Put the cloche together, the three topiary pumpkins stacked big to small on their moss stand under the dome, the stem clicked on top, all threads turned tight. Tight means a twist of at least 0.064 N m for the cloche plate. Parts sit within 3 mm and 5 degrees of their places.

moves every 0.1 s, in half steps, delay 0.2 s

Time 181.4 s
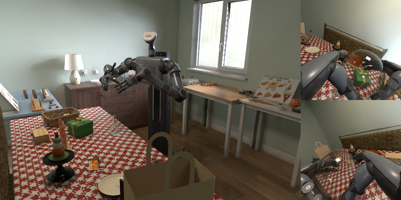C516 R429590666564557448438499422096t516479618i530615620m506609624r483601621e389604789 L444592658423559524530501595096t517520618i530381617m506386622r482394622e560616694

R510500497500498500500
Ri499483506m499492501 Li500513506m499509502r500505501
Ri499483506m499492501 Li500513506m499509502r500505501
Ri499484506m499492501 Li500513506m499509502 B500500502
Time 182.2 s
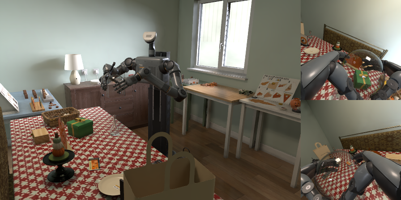C516 R429589665564557449438499422096t516479618i530614620m506609624r483601621e389604787 L444590657423559523529501596096t517520618i530381617m506386622r482395621e559616694

R515500496500498500500i499483506m498492501 Li500512505 B500500544
R513500497i499483506m498492501 Li500512505 B500500551
Ri499484506m498491501 Li500512505 B500500557
Ri499484506m498491502 L494498508i500512505 B500500563
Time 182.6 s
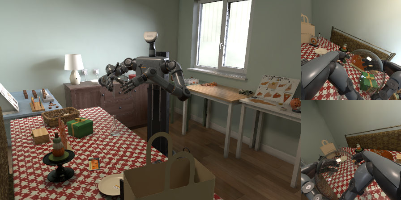C516 R443589657569557455446499416096t516479618i530614620m506609624r483601621e390604774 L458590650421559515519501598096t517520618i530382617m506386622r482395621e569615699

R512500498t503511503i499484506m498491502 Li500512505m499509501 B500500568
Ri499483506m498491502 Li500512505m499509501 B500500573
Ri499483506m498491502 Li500512505m499509502 B500500577
Ri499483507m498491502 Li500512505m499509502 B500500581
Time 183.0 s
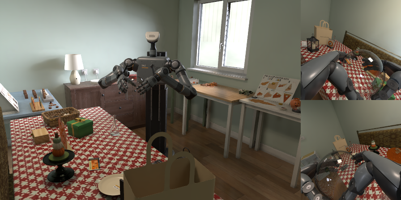C516 R469589647576557469463499407096t516479618i530615620m506610624r483601621e395604752 L485590644419559500501501600096t517520618i530382617m506386622r482395621e585615712

Ri499484506m498491502 L492498506i500512505m499509502 B500500581
Ri499484506m498491501 Li500512505m499509502 B500500582
Ri499483506m498491501 Li500512505m499509502 B500500582
Ri499483507m498491502 Li501512505m499509502 B500500581
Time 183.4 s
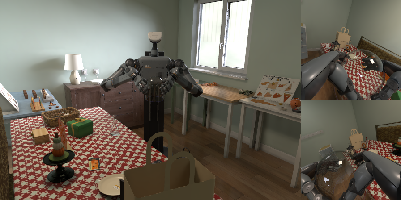C516 R504589642581557488486499401096t516479618i530615620m506609624r483601621e407604727 L520591642422559481477501597096t517520618i530382617m506386621r482395621e601615733

Ri499483506m498491502 Li501512505m499509502 B500500578
Ri499484506m498491502 Li501512505m499509502 B500500574
Ri499483507m498491502 Li501512505m499509502 B500500569
Ri499484506m498491501 Li501512505m499509502 B501500564
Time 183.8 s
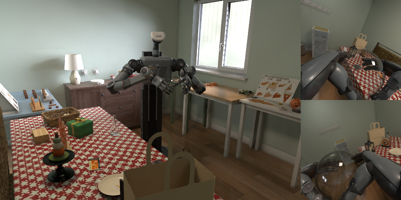C516 R540589646582557508511499401096t516479618i530615620m506609624r483601621e425604704 L556591650429559462454501589096t517520618i530382617m506386621r482395621e612615758

Ri499483507m498491502 Lt500486504i501512505m499509502 B501500558
Ri499483507m498492502 Li501512505m499509502 B500500551
R505502506t504512504i499483507m498493502 Li501512505m499509502 B500500544
Ri500483506m498492501 L486496499i501512505m499509502 B500500536
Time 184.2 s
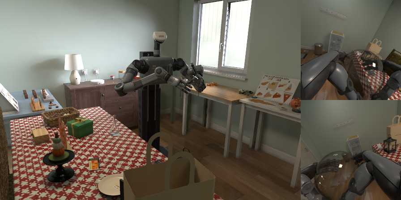C516 R568589655579557524530498405096t516478617i530615620m506608624r483601621e444604689 L582591662437559449437501578096t517520618i530382617m506386621r482395621e616616779

Ri500483506m498492501 Li501512505m499509502 B500500527
R504500505i500484506m498493501 Li501512505m499509502 B500500518
Ri500484506m498492502 Li501512505m499509502 B500500509
R504500505i500484506m498492502 L486498496t501487504i501512505m499509502 B501500501
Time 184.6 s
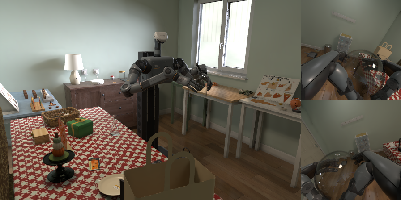C516 R583589663575557533541498409096t516478618i530614620m506609624r483601621e455604683 L596590672444559442429501570096t516520618i530382617m506386621r482395621e616616791

Ri500483506m497492501 Li501512505m499509502 B505500493
Ri500483506m497492501 Li501512505m499509502 B511500484
Ri500484506m497492501 Li501512505m499508502 B517499476
R507504499i500484506m497492502 L490500491i501512505m499508502 B523499469
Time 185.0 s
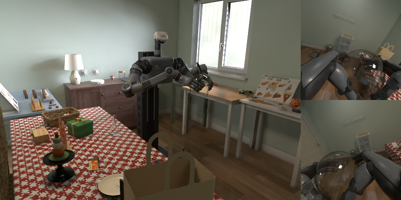C516 R584589663575557533542498409096t516478618i530614620m506609625r483601621e457604681 L598590672445559441428501569096t516520618i530382617m506386621r482395621e617616791

Ri500484506m497492502 L488500492i501512505m499508502 B528499464
R505502503i500483506m497492501 Li501512505m499509502 B533499458
Ri500483506m497492501 Li501512505m499509502 B539498450
Ri500484506m497492501 Li501512505m499508502 B543498444
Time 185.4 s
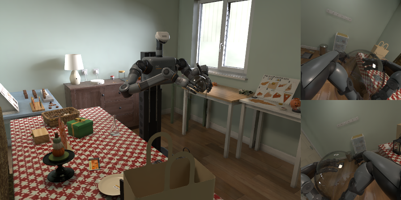C516 R577589648578557527533498406096t516478618i530615620m506609625r483601621e452604678 L592590656439559447434501576096t516520618i530382617m506386621r482395621e622616773

R506502501i500484506m497492502 L488500495i501512506m499508502 B546497439
Ri500484506m497492502 Li501512506m499508502 B550497434
Rt503512503i500483506m497492501 L486498499i500512506m499508502 B554496430
Ri500483506m497492501 L486498499i500513505m499508502 B557496427
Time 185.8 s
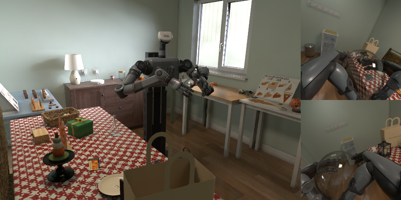C516 R562589622581557513517498401096t516479618i530614620m506609624r483601621e443604673 L577590628431559458448501586096t516520618i530382617m506386621r482395621e626616738

R507502502i500483506m497492501 Li500513505m499508502 B558496424
Ri500484506m497492501 Li501512505m499508502 B560495422
Ri500484506m497491501 Li501512505m499508502 B562495419
Ri500483506m497491501 Li501512505m499508502 B563495419
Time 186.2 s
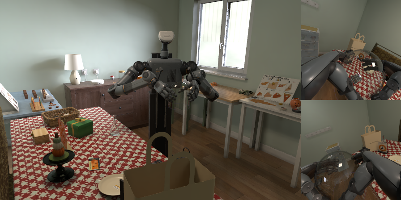C516 R534589592582557495494499400096t516479618i530614620m506609624r483601621e430604669 L551590594423559474469501595096t517520618i530382617m506386622r482395621e623616691

Ri500483507m497491502 Lt501487504i500512506m499508502 B563495419
Rt502511503i500483506m497491502 Li500512506m499508502 B562495419
Ri500483506m497491502 Li500513506m499508502 B561495421
Ri500483506m497491501 Li500513505m499508502 B560495423
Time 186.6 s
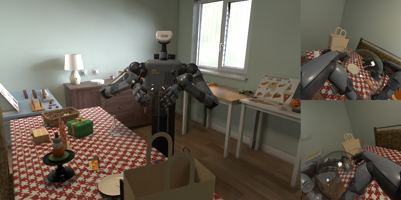C516 R496589567578557474469499405096t516479618i530614620m506609624r483601621e415604668 L513591565419559495494501600096t517520618i530382617m506386622r482395621e608616640

Ri501484506m497491501 Li500513505m498508502 B558495426
Ri501484506m497491502 Li501512505m498508502 B555496430
Ri501484506m497491502 Li501512505m498508502 B552496434
Ri501483506m497491502 Li501512506m498508502 B549496437
